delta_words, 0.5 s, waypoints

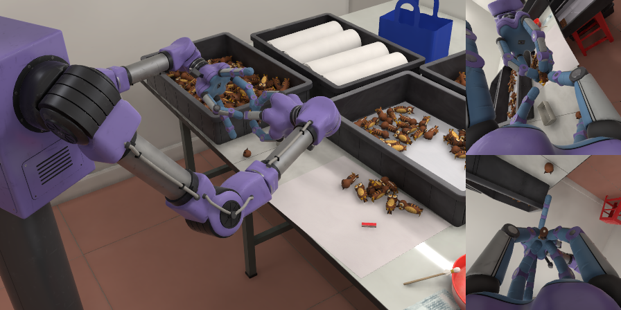R 7 837 1441, -59 36 72, -80 -38 -47, 21, tips 0 -23 179, 19 4 178, 0 18 176, -17 0 176. L -25 833 1478, 66 41 -63, -72 10 -69, 33, tips 0 27 179, 146 0 157, 0 -26 179, -146 0 157. Camera 1039, -4 56 83, 100 7 0

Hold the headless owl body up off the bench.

R right 0 tipaway 0 close 3t500503499i497496499m500500500r500500500 L right 12 down 8 near 12 tipaway 0 open 1t500500500i500500500m500500500r500500500
